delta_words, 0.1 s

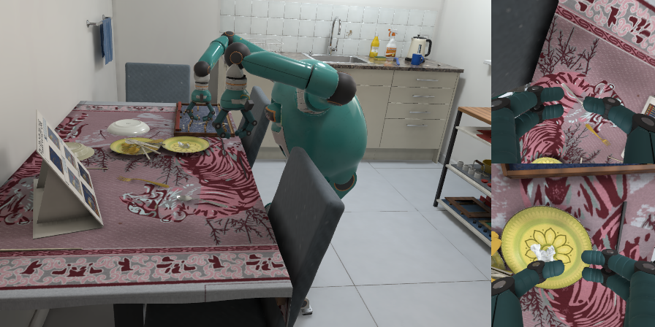R -175 567 1852, -2 100 -1, 99 2 15, 19, tips 0 -19 129, 12 17 131, -12 18 131. L -11 401 1158, 0 100 0, -87 0 -50, 21, tips 0 20 130, 12 -18 130, -12 -18 130. Base. Camera 690, 2 38 92, 100 -6 0

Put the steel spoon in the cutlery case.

R left 4 up 10 near 61 ccw 18 open 1t500500500i500500500m500500500 L right 0 tipaway 0 open 1t500501500i500500500m500500500 B500500500
